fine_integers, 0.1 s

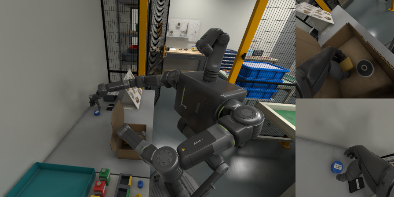R 516 -616 875, 0 0 -100, 57 -82 0, 76, tips 15 1 124, 21 92 126, 4 92 125, -13 93 122, -28 94 107. L 339 -187 820, 0 0 -100, 43 90 0, 41, tips 15 -18 124, 21 -73 125, 4 -74 126, -13 -72 122, -27 -91 109. Base. Camera 520 419 1523, -37 -78 -49, -91 40 5
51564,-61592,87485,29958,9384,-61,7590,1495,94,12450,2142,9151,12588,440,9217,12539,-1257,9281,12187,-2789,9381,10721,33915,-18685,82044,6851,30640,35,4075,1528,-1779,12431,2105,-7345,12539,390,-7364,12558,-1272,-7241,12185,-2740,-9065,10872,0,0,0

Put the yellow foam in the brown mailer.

51518,-61579,86811,29956,9390,-56,7581,1499,140,12450,2140,9169,12586,442,9182,12539,-1255,9238,12183,-2784,9397,10714,33912,-18671,82075,6846,30629,54,2573,1517,-2827,12281,2091,-6713,12441,406,-7153,12527,-1265,-6922,12116,-2729,-9076,10885,-1,-15,0
